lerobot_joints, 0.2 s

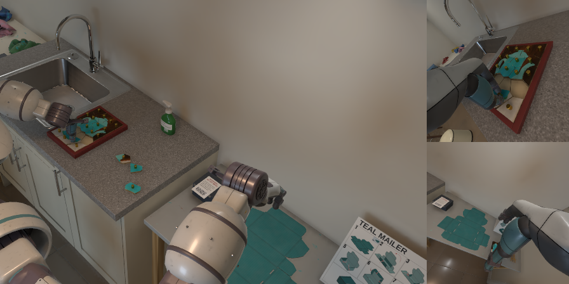R joints 29 106 17 100 101 -73 15, 606 -571 1355, 0 0 -100, 100 0 0, 119, tips 21 -14 152, 30 130 154, 6 130 155. L joints 115 74 -106 129 45 -94 115, 584 417 964, 2 2 -100, -55 -84 -3, 0, tips 22 -43 153, 24 -71 156, 9 -54 85. Torso joints 477. Base. Camera -73 -968 2286, 57 49 -66, 71 -70 10
{"right_j1.pos": 28.6, "right_j2.pos": 105.6, "right_j3.pos": 17.4, "right_j4.pos": 100.3, "right_j5.pos": 100.8, "right_j6.pos": -73.1, "right_j7.pos": 15.2, "right_grip.pos": 100, "right_thumb_x.pos": 21.3, "right_thumb_y.pos": -13.6, "right_thumb_z.pos": 151.9, "right_index_x.pos": 29.9, "right_index_y.pos": 129.6, "right_index_z.pos": 153.6, "right_middle_x.pos": 5.8, "right_middle_y.pos": 130.3, "right_middle_z.pos": 154.5, "left_j1.pos": 114.6, "left_j2.pos": 74.3, "left_j3.pos": -105.8, "left_j4.pos": 128.9, "left_j5.pos": 45.4, "left_j6.pos": -94.3, "left_j7.pos": 114.9, "left_grip.pos": 0, "left_thumb_x.pos": 21.6, "left_thumb_y.pos": -42.5, "left_thumb_z.pos": 153.4, "left_index_x.pos": 24.5, "left_index_y.pos": -70.7, "left_index_z.pos": 155.6, "left_middle_x.pos": 8.9, "left_middle_y.pos": -54.1, "left_middle_z.pos": 85.5, "t1.pos": 477.1, "forward.pos": 0.0, "left.pos": 0.0, "turn_left.pos": 0.0}

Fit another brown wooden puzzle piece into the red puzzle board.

{"right_j1.pos": 28.6, "right_j2.pos": 105.6, "right_j3.pos": 17.4, "right_j4.pos": 100.3, "right_j5.pos": 100.8, "right_j6.pos": -73.1, "right_j7.pos": 15.2, "right_grip.pos": 100, "right_thumb_x.pos": 21.2, "right_thumb_y.pos": -13.5, "right_thumb_z.pos": 151.9, "right_index_x.pos": 30.0, "right_index_y.pos": 129.5, "right_index_z.pos": 153.6, "right_middle_x.pos": 5.7, "right_middle_y.pos": 130.2, "right_middle_z.pos": 154.5, "left_j1.pos": 114.3, "left_j2.pos": 74.3, "left_j3.pos": -105.9, "left_j4.pos": 129.2, "left_j5.pos": 45.2, "left_j6.pos": -94.3, "left_j7.pos": 115.3, "left_grip.pos": 0, "left_thumb_x.pos": 21.5, "left_thumb_y.pos": -46.5, "left_thumb_z.pos": 152.4, "left_index_x.pos": 25.2, "left_index_y.pos": -65.7, "left_index_z.pos": 154.3, "left_middle_x.pos": 8.9, "left_middle_y.pos": -54.1, "left_middle_z.pos": 86.2, "t1.pos": 477.1, "forward.pos": 0.1, "left.pos": 0.0, "turn_left.pos": 0.0}
